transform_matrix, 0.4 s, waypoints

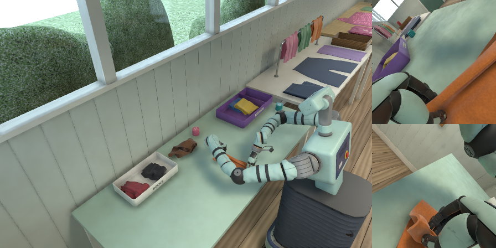R 383 177 32, 0 5 -100, 3 100 5, 5, tips 14 33 103, 17 50 104, 4 50 104. L 599 171 32, 0 -5 -100, 0 100 -5, 5, tips 14 -33 103, 17 -50 105, 4 -50 105. Base. Camera -122 1302 1267, 54 -60 -59, -76 -64 -5
right matrix: -0.999 0.032 0.001 0.383 0.032 0.998 0.053 0.177 0.000 0.053 -0.999 0.032; gripper: 0.005; thumb: 0.014 0.033 0.103; index: 0.017 0.050 0.104; middle: 0.004 0.050 0.104
left matrix: -1.000 -0.005 0.002 0.599 -0.005 0.999 -0.053 0.171 -0.002 -0.053 -0.999 0.032; gripper: 0.005; thumb: 0.014 -0.033 0.103; index: 0.017 -0.050 0.105; middle: 0.004 -0.050 0.105
base: 0.000 0.000 0.000

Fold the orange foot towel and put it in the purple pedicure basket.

right matrix: -0.999 0.032 0.000 0.383 0.032 0.998 0.052 0.167 0.001 0.052 -0.999 0.022; gripper: 0.000; thumb: 0.015 0.043 0.099; index: 0.017 0.042 0.101; middle: 0.004 0.047 0.103
left matrix: -1.000 -0.005 0.003 0.599 -0.006 0.999 -0.053 0.162 -0.003 -0.053 -0.999 0.022; gripper: 0.000; thumb: 0.015 -0.043 0.099; index: 0.017 -0.041 0.102; middle: 0.003 -0.047 0.103
